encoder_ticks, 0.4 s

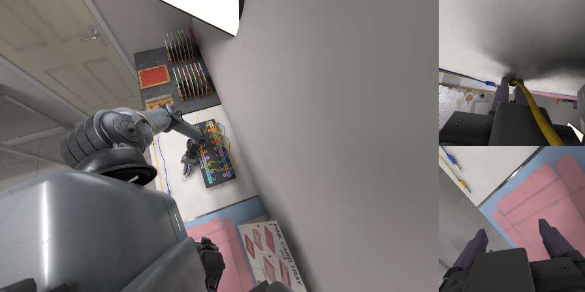R joints -48 14 -32 132 -20 -90 -1, 40 -54 228, -22 17 -96, 78 -57 -28, 94. L joints 20 41 -87 48 -62 29 127, 79 324 18, -56 -55 -62, 70 -72 0, 15. Torso joints 706. Head 64 68. Camera 185 51 994, 16 34 -93, 90 -44 0
1501,2207,1681,3549,1817,1026,2036,94,2281,2519,1053,2596,1348,2372,3493,15,706,2776,2822

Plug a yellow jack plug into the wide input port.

1503,2207,1678,3548,1817,1026,2038,94,2264,2591,1099,2722,1350,2313,3528,0,706,2775,2822
